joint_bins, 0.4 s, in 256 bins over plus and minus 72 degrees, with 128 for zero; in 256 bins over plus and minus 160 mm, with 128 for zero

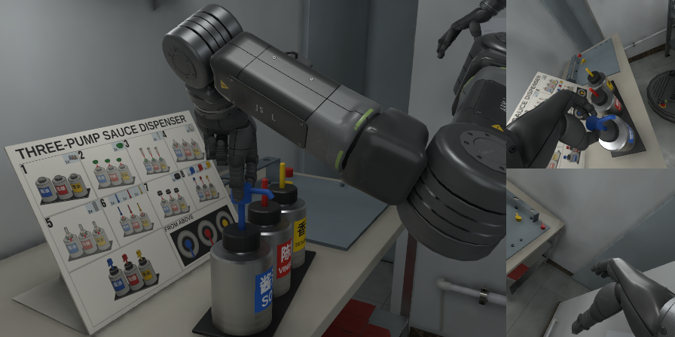R joints -55 145 54 47 138 -65 -31, 628 -316 371, 0 0 -100, 83 56 0, 96, tips 15 -12 123, 21 106 124, 4 106 125, -13 107 122, -28 104 102. L joints 114 134 -84 102 113 -97 -55, 110 579 216, -2 -3 -100, -86 51 0, 22, tips 15 -27 124, 24 -64 126, 6 -64 125, -10 -42 56, -22 -42 51. Torso joints 329. Base. Camera -482 796 421, 89 -36 -27, -37 -93 0

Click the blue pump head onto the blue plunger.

128 128 128 128 128 128 128 255 128 128 128 128 128 128 128 128 128 128 128 128 128 128 128 130 128 128 129 126 127 129 19 129 119 123 127 132 126 128 133 127 128 128 129 128 128 129 127 128 128 128
